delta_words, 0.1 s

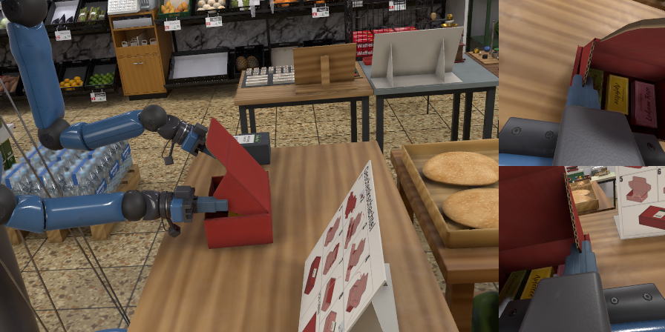R -126 618 1174, 100 7 -3, -3 1 -100, 2. L -129 587 1405, 81 59 0, 2 -3 -100, 2. Base. Camera 1538, -4 41 91, 100 10 0

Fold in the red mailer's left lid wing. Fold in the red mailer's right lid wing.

R left 3 down 5 tipright 3 close 2 L left 4 down 5 tipright 3 close 2 B500500500
